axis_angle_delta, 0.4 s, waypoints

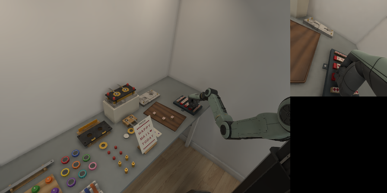R 189 -667 49, 1 -1 -100, 48 -88 2, 0, tips 27 52 97, 24 54 148, 8 52 89, -14 48 80. Base. Camera 572 367 931, 1 -79 -62, -100 -6 5

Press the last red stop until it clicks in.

position: -3.1 -1.5 2.5; rotation: 0.66 0.74 0.14 0.9; thumb: 0.0 0.1 0.0; index: -0.2 0.9 0.3; middle: 0.0 0.0 0.1; ring: 0.0 0.0 0.1
base: 0.0 0.0 0.0
